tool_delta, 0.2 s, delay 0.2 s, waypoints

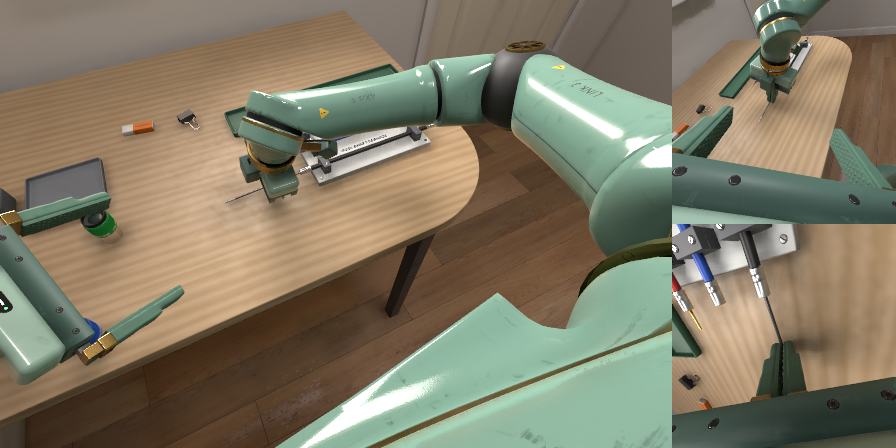R -122 478 397, -22 92 31, 39 37 -84, 2. L -205 303 165, 48 46 75, 62 43 -66, 110. Camera 1300, 0 84 55, 100 0 0

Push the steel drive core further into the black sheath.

R500499500500500500498 L500500500
